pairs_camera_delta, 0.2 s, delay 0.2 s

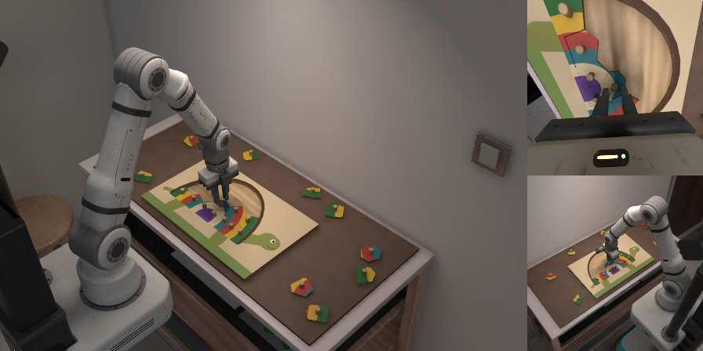R -126 67 1819, 4 77 64, 78 -42 46, 21. Base. Camera 2068, -3 -77 -64

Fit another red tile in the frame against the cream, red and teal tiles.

position x=+71 y=+6 z=-38 rotation rx=+0.2 ry=+4.2 rz=+3.5 grip=+5 | base forward=+0 left=+0 turn_left=+0.0
